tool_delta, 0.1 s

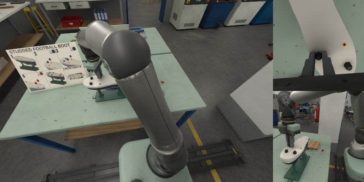R -226 452 468, 0 100 0, -17 0 -99, 15. Camera 631, 0 79 61, 100 0 0

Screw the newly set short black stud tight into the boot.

R500500500500500544485
